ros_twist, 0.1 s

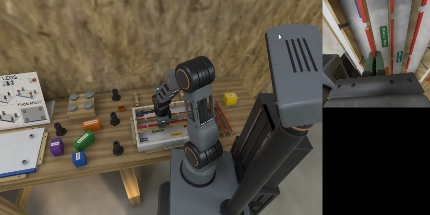R 232 -248 90, 0 0 -100, 25 -97 0, 4. Base. Camera 192 444 957, 4 -69 -73, -100 -5 -1

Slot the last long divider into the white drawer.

twist: {linear: {x: 0.004, y: 0.003, z: -0.009}, angular: {x: 0.05, y: -0.11, z: -0.04}}
gripper: {position: 0.000}
cmd_vel: {linear: {x: 0.000, y: 0.000}, angular: {z: 0.00}}
